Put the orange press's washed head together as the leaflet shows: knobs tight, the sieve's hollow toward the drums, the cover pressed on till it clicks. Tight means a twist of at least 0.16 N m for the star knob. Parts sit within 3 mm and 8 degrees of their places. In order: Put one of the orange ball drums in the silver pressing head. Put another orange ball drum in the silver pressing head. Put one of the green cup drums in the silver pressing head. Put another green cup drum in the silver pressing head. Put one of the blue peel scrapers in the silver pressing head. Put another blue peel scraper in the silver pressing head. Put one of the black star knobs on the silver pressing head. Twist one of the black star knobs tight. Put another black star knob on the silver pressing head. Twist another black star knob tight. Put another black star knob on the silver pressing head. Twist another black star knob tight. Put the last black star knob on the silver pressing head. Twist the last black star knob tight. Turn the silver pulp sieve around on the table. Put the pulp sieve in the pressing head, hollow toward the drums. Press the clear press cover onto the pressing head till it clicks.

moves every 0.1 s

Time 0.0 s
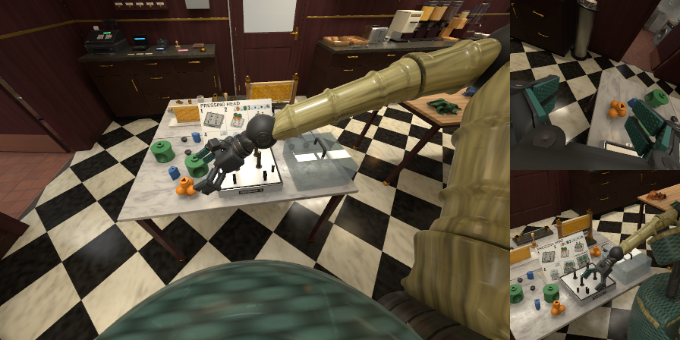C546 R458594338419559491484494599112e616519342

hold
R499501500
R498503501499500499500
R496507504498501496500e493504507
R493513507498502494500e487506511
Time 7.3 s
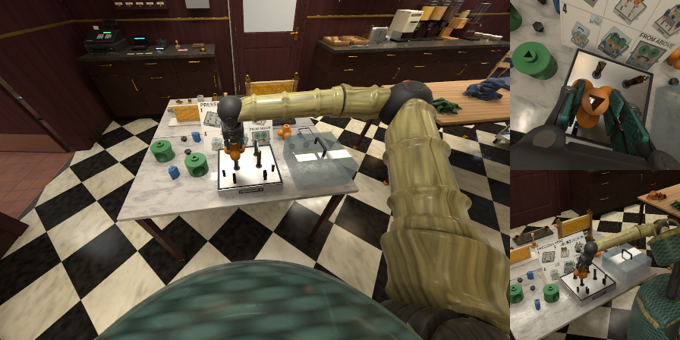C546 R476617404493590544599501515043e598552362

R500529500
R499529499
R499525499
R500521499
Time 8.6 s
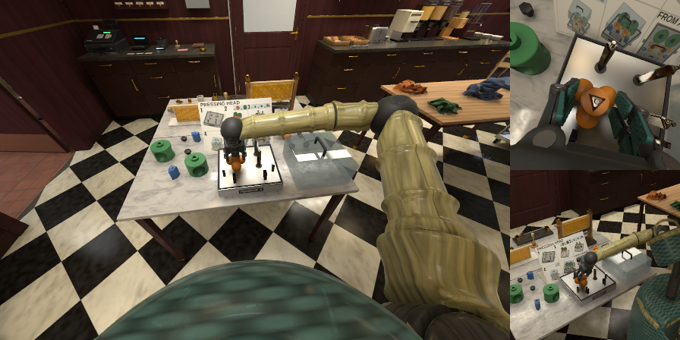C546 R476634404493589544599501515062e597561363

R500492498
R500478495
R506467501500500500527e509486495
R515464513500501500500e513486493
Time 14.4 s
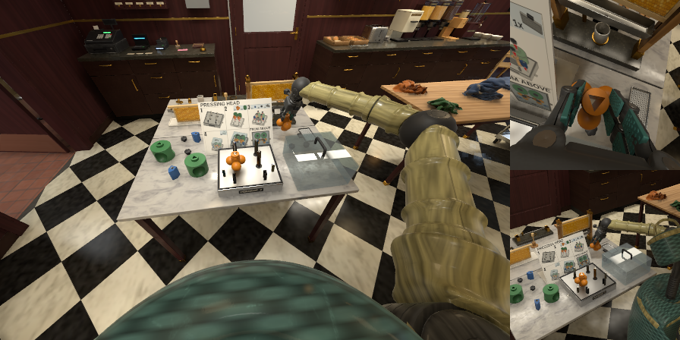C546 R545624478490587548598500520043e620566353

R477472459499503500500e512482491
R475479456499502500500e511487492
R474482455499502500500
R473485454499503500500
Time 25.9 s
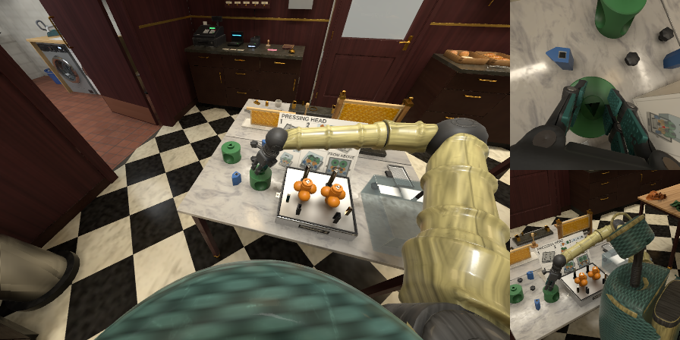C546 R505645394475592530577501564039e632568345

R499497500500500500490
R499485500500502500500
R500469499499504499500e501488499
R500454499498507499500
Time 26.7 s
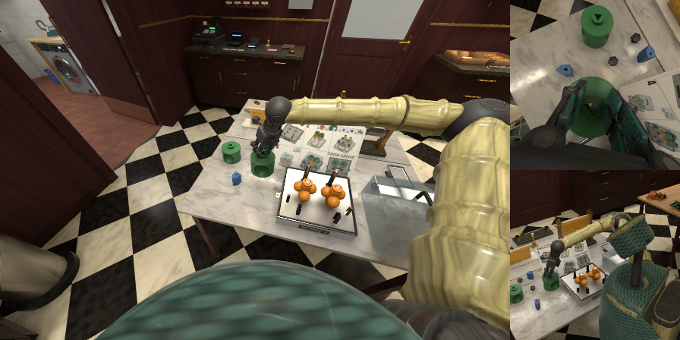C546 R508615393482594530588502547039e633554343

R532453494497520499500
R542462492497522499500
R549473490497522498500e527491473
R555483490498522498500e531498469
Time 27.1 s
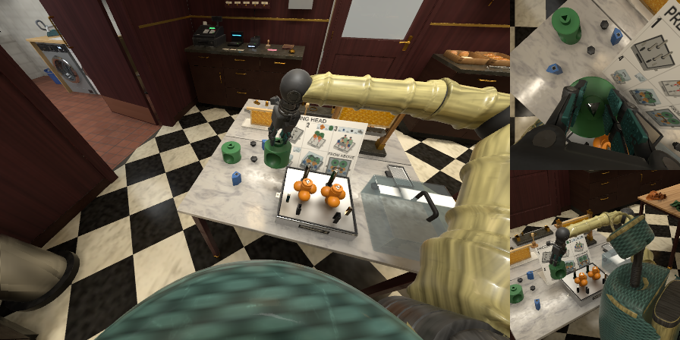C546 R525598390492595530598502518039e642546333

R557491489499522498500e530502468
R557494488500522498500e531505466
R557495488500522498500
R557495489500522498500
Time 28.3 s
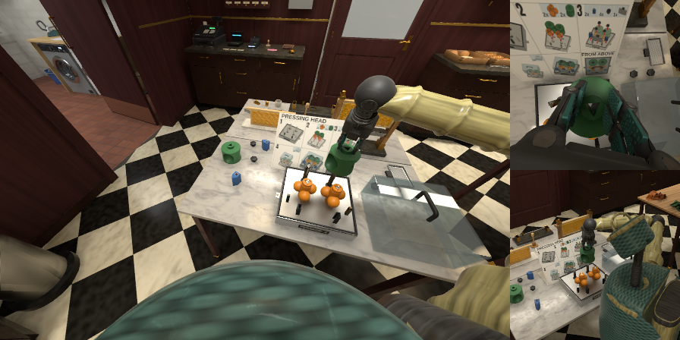C546 R588599377522593530580500440039e672558291

R501501499
hold
hold
R498504500499501500500
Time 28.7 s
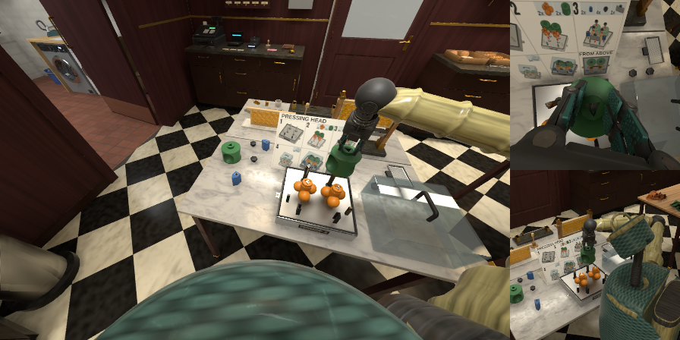C546 R589600377522593530580500440039e672559291

R497510500
R498512500
R499511499
R499511499500500501500
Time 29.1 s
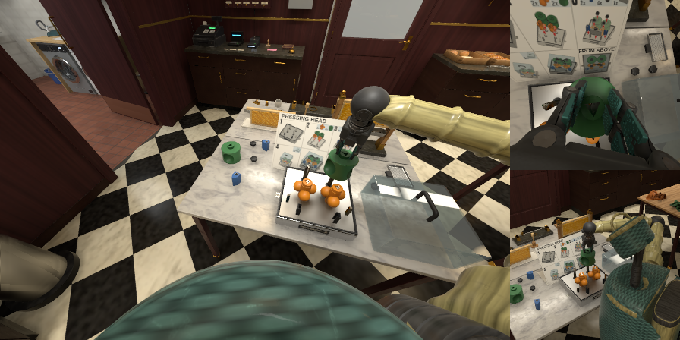C546 R588605377523593529579500439039e672559292

R499513499
R499519499
R499526499
R499529500
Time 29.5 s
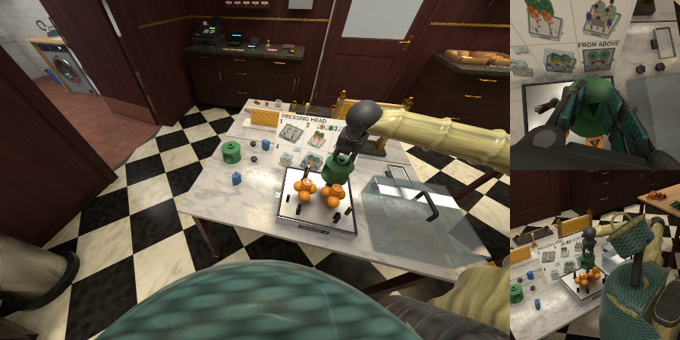C546 R588616377522593529579500439039e673562291

R499529500
R499527499
R499523499
R499517499
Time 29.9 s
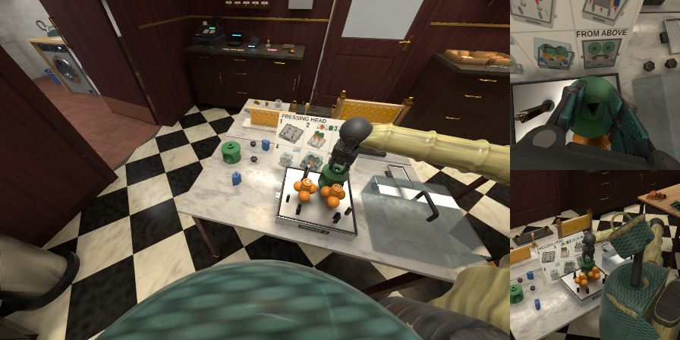C546 R588628377522593529579500439039e673564292

R499511499
R499504499
hold
hold
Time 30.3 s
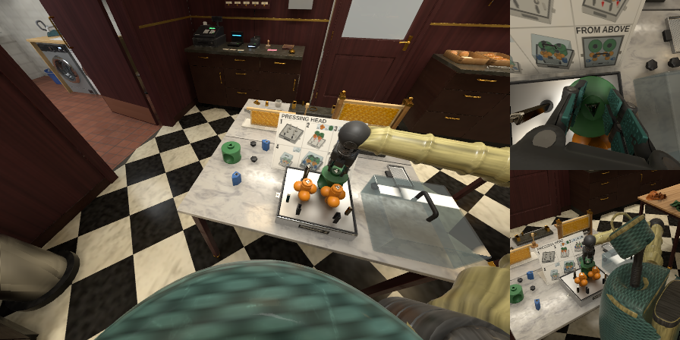C546 R588629377522593529579500439039e673565292

R500501500500500500519
hold
hold
R499500500
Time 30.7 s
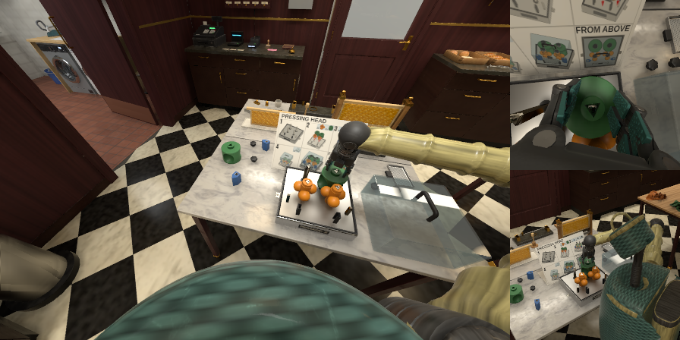C546 R588630377522593529579500439058e673565292

R499497500
R498485498
R494472497500499500527e499497501
R483467504499495500500
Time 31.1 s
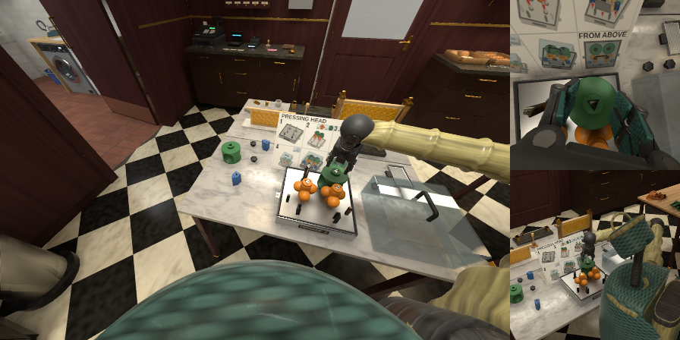C546 R586622377521593529580500441070e673564292

R470470513498490500500
R458483522498488500500
R451497525498487501500
R449505525499487501500
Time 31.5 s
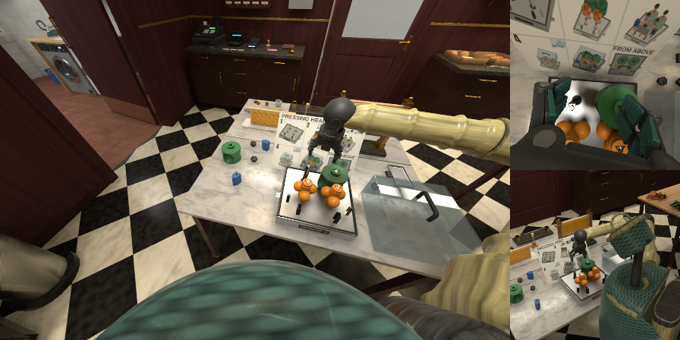C546 R568616387515594530590499456085e664557307

R449508524500487501500
R450510524500488501500e468498542
R450511525500488501500e468501540
R449511525500487501500e467500538
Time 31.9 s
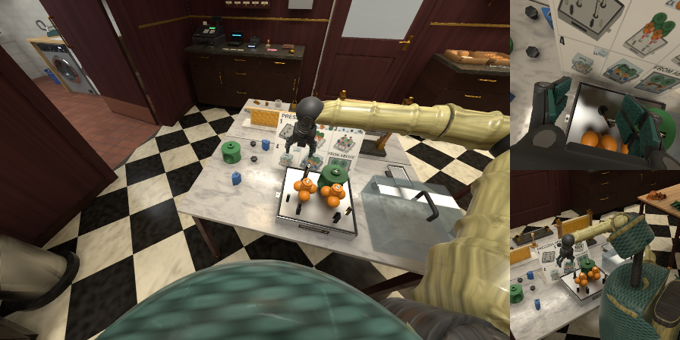C546 R546621398509595531597499474085e650555326

R449510525500487501500
R449510524501488501500
R450510524501488501500
R450511525501487501500e464507530
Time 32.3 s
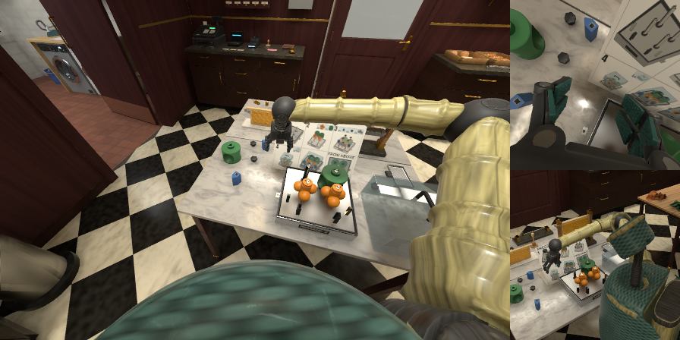C546 R524625409503595532600500492085e633554342

R450511525501487502500
R450511525502488502500
R450511525502488501500
R450511525502488501500
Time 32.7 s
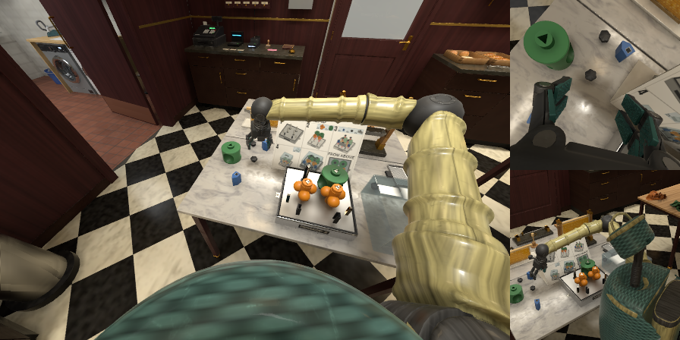C546 R502630420495594533599501511085e616557355

R450510525503488501500
R450510524503487501500e458511520
R451511524503488501500e459514518
R454510523503489501500
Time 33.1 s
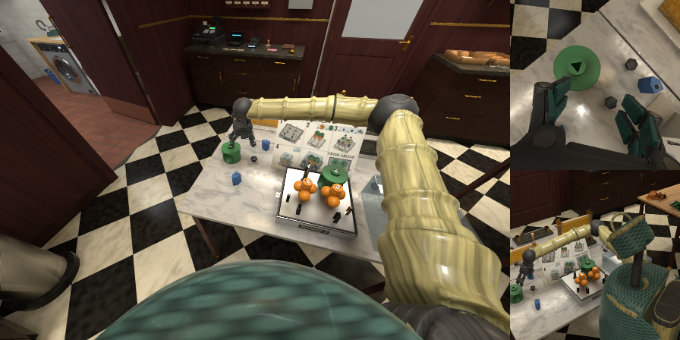C546 R480635431489593534596501529085e597561363

R458509521503489501500
R467506517503492501500
R477505512502495501500
R489503506502497500500
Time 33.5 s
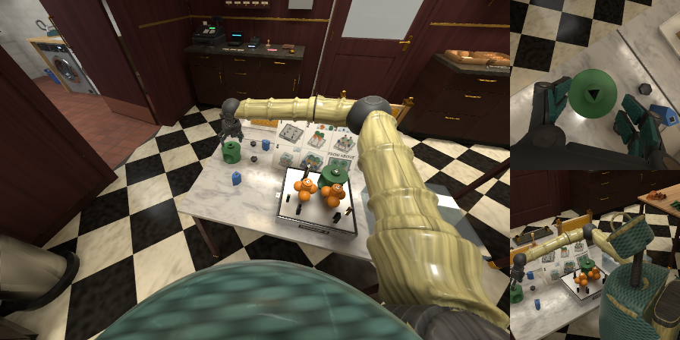C546 R467637438484592535592501540085e583564368

hold
hold
R501499500
hold
hold
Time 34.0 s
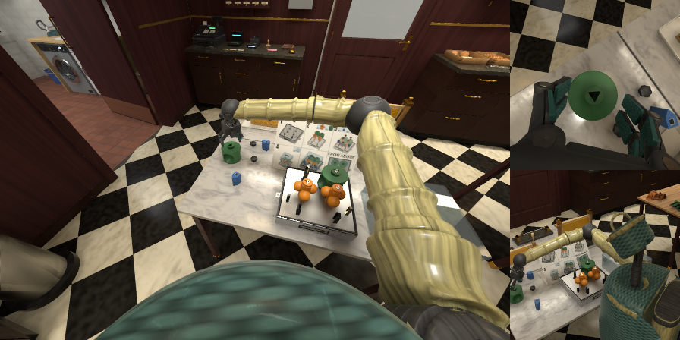C546 R467637438484592536592500540085e583564368

R500500500
R501500500
hold
R500500500
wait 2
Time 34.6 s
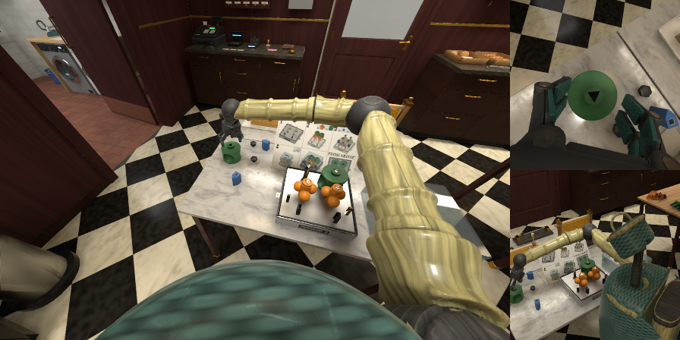C546 R467637438484592536592500540085e583564368

R498501504500490500477
R496504507500482500500
R496510509500482500500
R495515508500485501500
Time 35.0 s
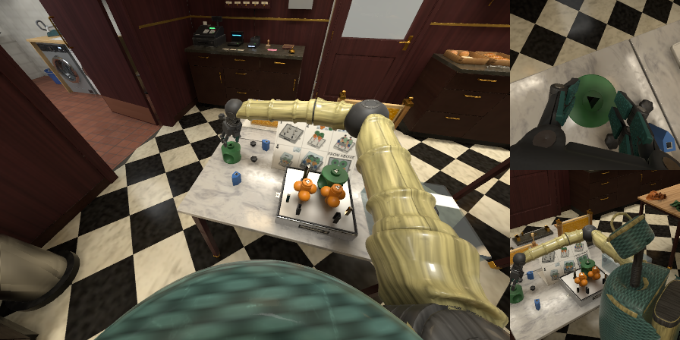C546 R465640441477592531580500560062e583567368

R495515506500492501500
R497512503
R499506501
hold
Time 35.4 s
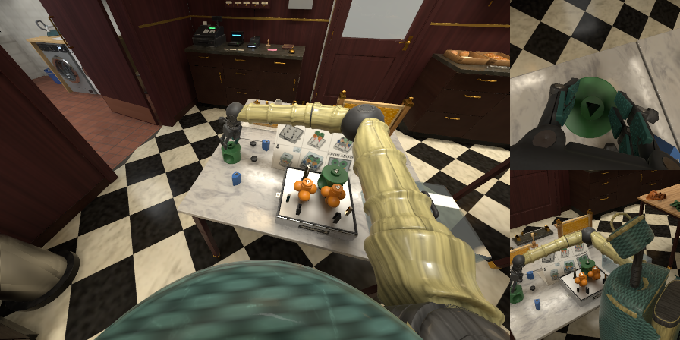C546 R464645443475592530577501563062e582570368

hold
hold
R499500500500500500460
R500500500500500500460
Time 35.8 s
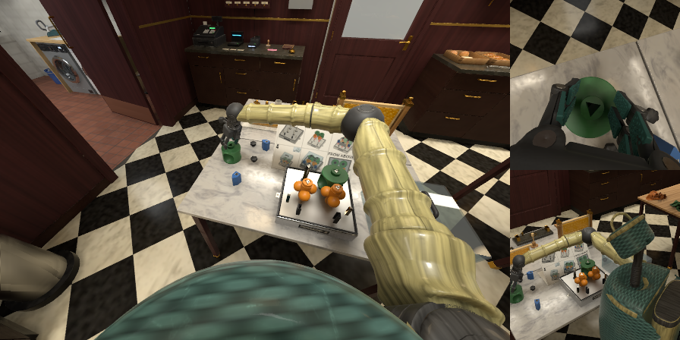C546 R464645443475592530577501563052e582570368

R500500500500500500460
R500500500500500500460
R500498499e501503500
R504488497500502500500
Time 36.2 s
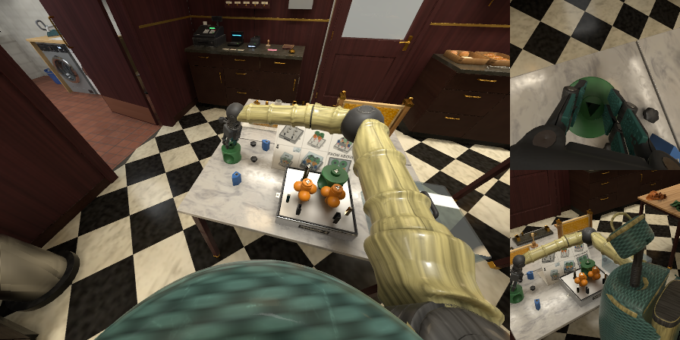C546 R465645442475592530578501563039e582571368

R510476494499504500500
R521467487499507499500
R533466480498511499500
R540468476498513499500
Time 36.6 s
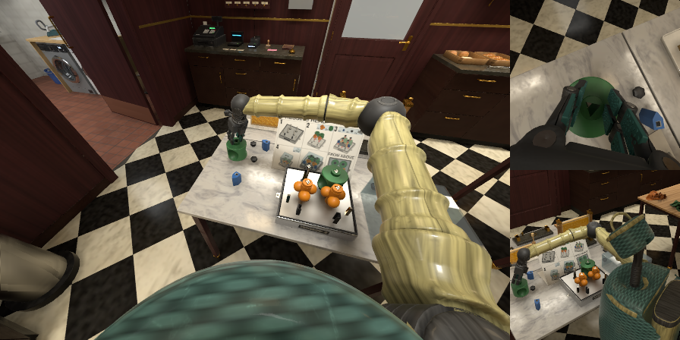C546 R476632436480593531585501552039e591563366

R543472475498513499500
R543475475498513499500e538485483
R543476474497513499500
R543476474498513499500
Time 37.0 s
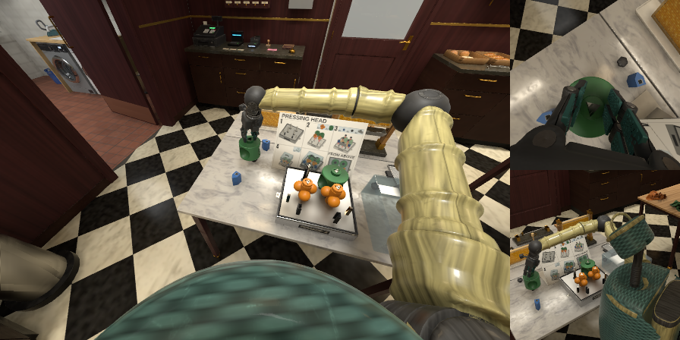C546 R495621424487594532594502534039e608555358

R543476474499513499500
R544476473499513499500
R544476474499513499500e535491476
R543476474499513499500
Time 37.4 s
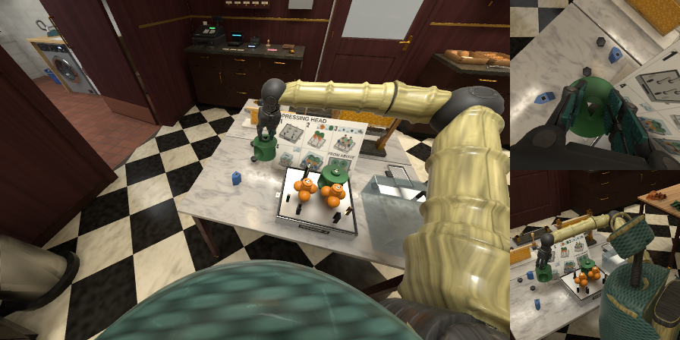C546 R514611413494594534599501515039e625550348

R543477474499513499500
R543476474499513499500
R543476474500513499500
R543476474501513499500
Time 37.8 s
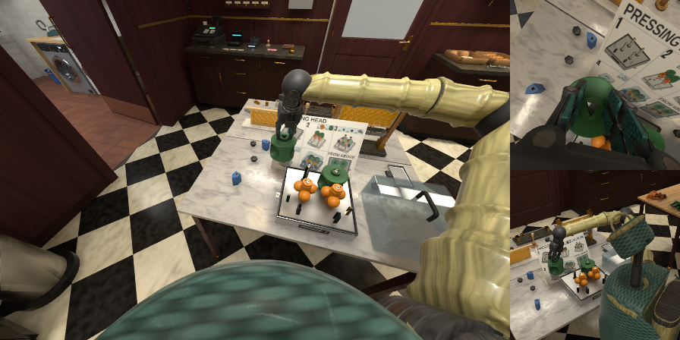C546 R533601401501594535600500496039e640545335

R543477474500513500500e531498468
R543480474500513500500e530503468
R543485475501513499500
R539494477501513499500
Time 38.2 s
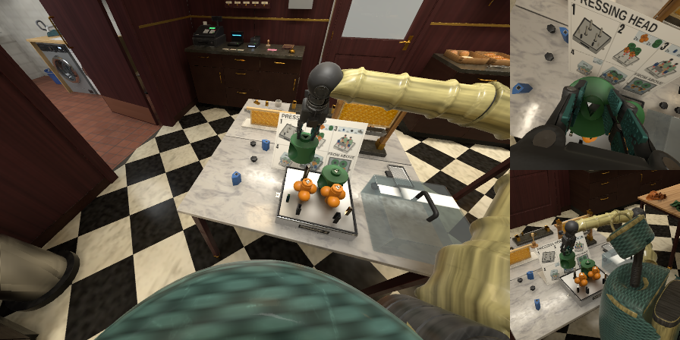C546 R552594390508593535597501476039e653546320

R534503479501511499500
R521511486501507500500
R510515494500503500500
R503510498
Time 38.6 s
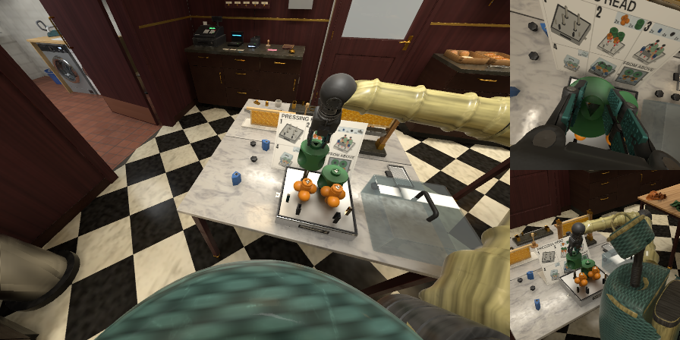C546 R560599385511593535595501468039e660549312

hold
hold
hold
R499499500
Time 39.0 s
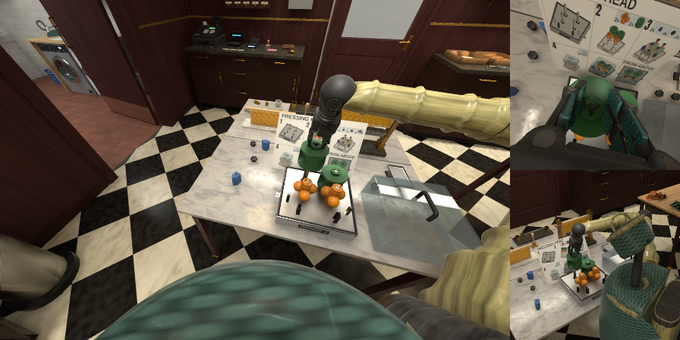C546 R560599385511593535595501468039e660550311

hold
R498499500
hold
hold
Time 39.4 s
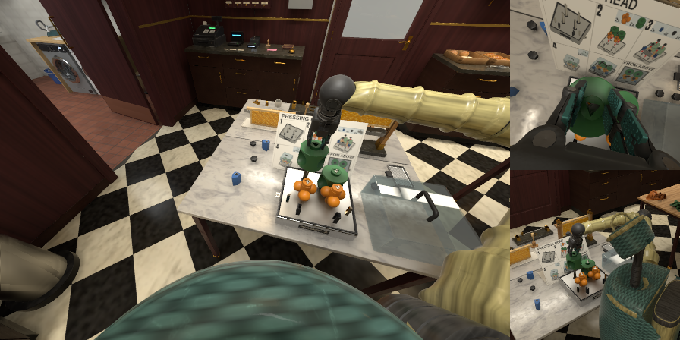C546 R560599386511593535595501468039e660549312

hold
R499504499500501500500
R499509499
R499512499
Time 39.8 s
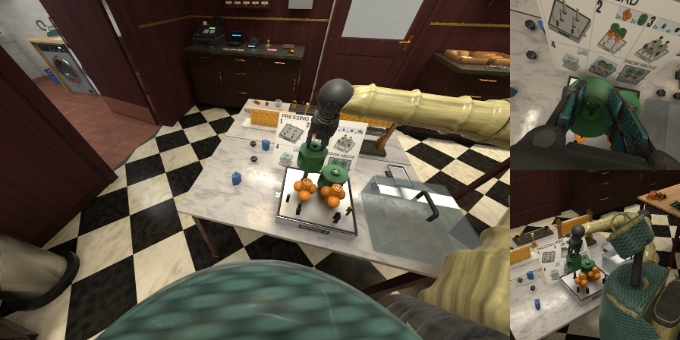C546 R560602385512593535594501467039e660550312

R500512499
R500511499
R499513499
R499520499
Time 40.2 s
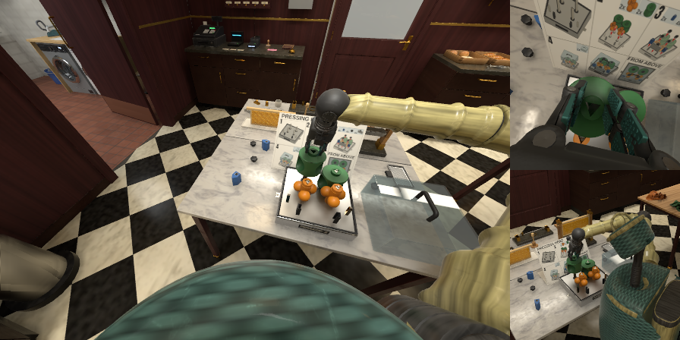C546 R560609385512593535594501467039e660552312

R499526499e501513502
R499529500
R499529500
R499526499
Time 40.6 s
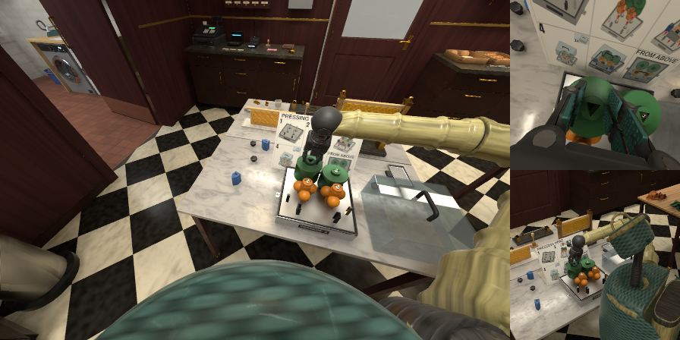C546 R560622385512593535595500467039e660557313

R499522499
R499517499
R499511500
R499504500
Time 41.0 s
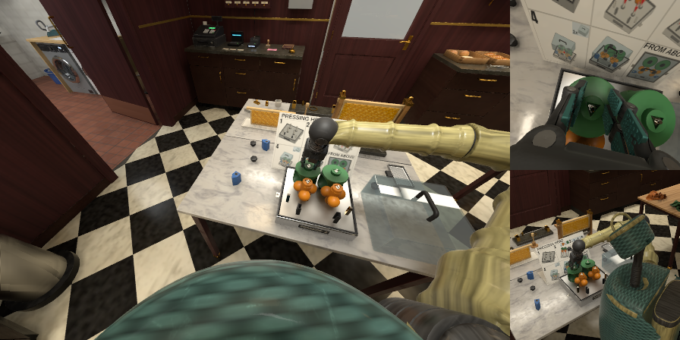C546 R560629385512593535595500467039e660559314

hold
hold
R499501500500500501519
hold
hold
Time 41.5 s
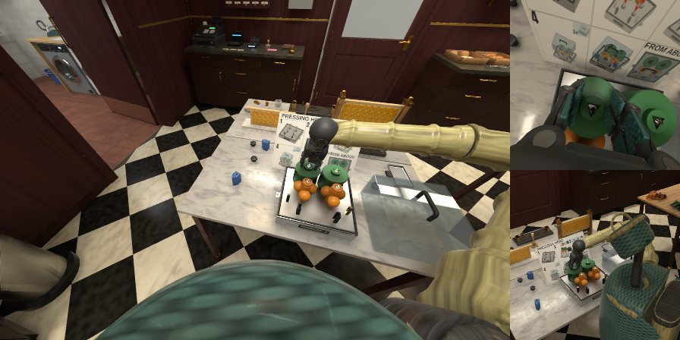C546 R560629385511593535595501467055e660560314

hold
R499492498
R498478496
R498462496
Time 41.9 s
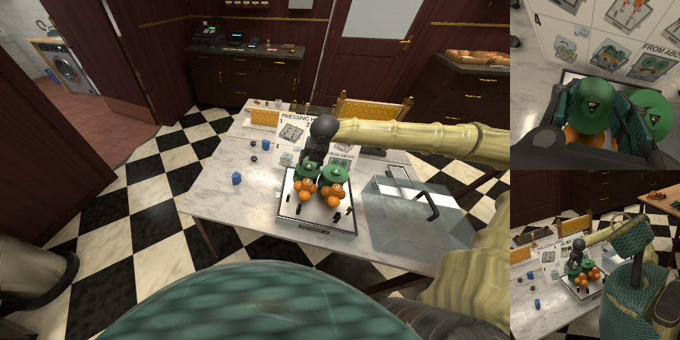C546 R559625385511593535595501467058e660558313

R499450497e500486496
R499444499e499484497
R500442500e498481497
R499442501e496480499
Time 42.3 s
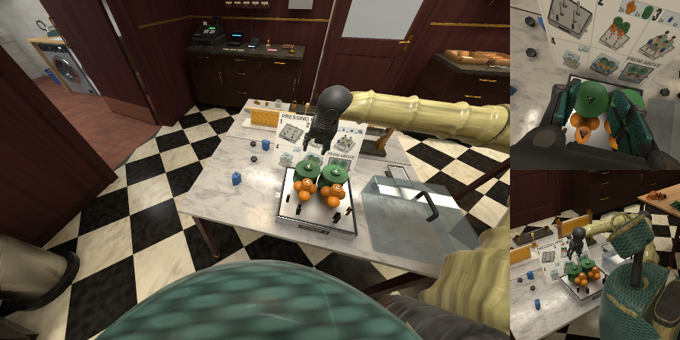C546 R559602384511593536595502468058e660551311

R499442501499500499500
R493453510499495497519
R483471527499488495500
R475490541498482493500
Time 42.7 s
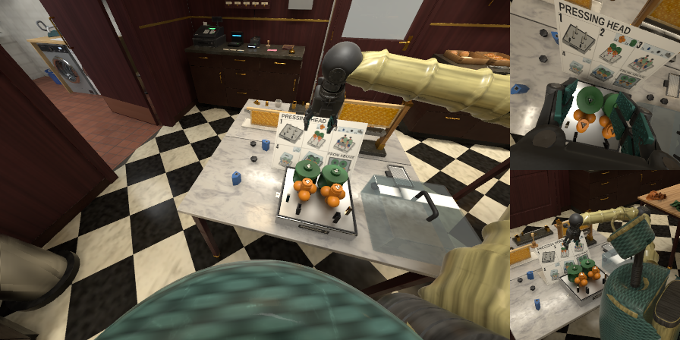C546 R556582390511593535597498476076e655542316

R472507546498480492500e469494536
R471515547499479491500e469499536
R471517547499479491500e467499535
R471517547499479492500e467500532
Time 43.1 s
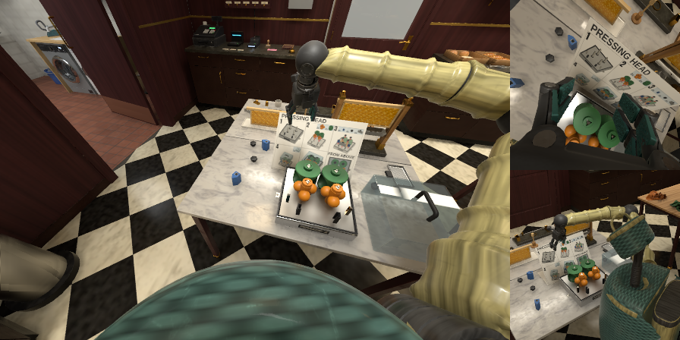C546 R544586410512593535599485507077e641540331

R470517547499478492500e466502531
R471517547500478492500
R471517547500478492500
R471517547499478491500
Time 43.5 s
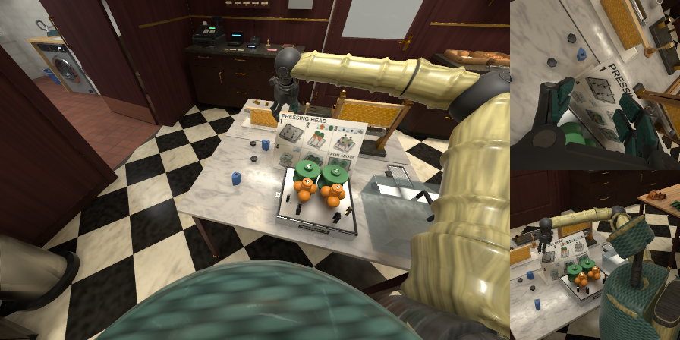C546 R531594431512592536588473539077e625540345

R471517547499479491500
R471518547500479492500e461510525
R472518547500479492500e459511524
R476524540500481493500e463514521
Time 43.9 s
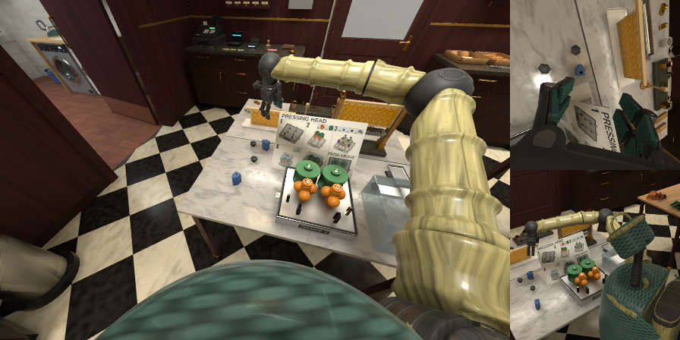C546 R519601452512592537567465565077e606543357

R481533530500486494500
R488541518501491497500
R496544507
R501545501
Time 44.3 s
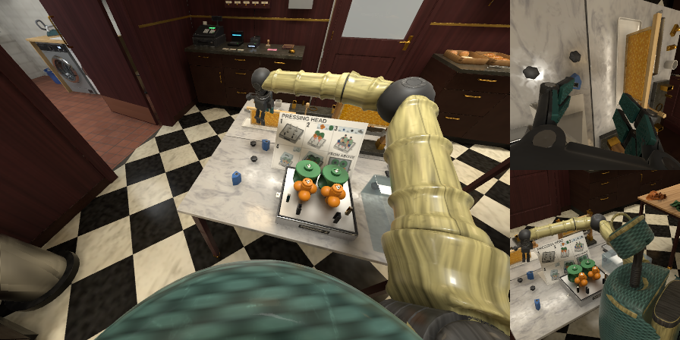C546 R514618461512592538555462575077e597551362

R500544500501500500500
R499543500e499523504
R499544499
R500540499
